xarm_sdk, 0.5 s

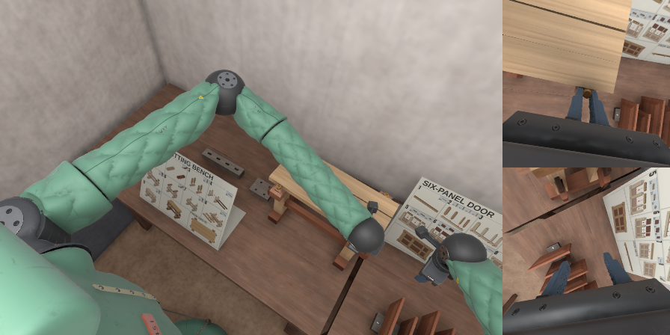R 763 -389 283, 14 1 -99, 99 1 14, 63. L 705 -201 275, 38 4 -93, 11 -99 0, 13. Base. Camera 234 -222 1193, 38 40 -83, 71 -70 -1
right.set_servo_cartesian([762.7, -389.1, 282.6, 172.1, -0.3, 90.3])
right.set_gripper_position(485)
left.set_servo_cartesian([704.6, -201.1, 275.0, 179.7, -22.2, 6.5])
left.set_gripper_position(104)
base.move(0.0, 0.0, 0.0)

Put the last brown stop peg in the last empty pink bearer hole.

right.set_servo_cartesian([762.8, -388.9, 282.3, 172.1, -0.2, 90.3])
left.set_servo_cartesian([704.7, -200.9, 264.9, 179.7, -21.7, 6.5])
left.set_gripper_position(3)
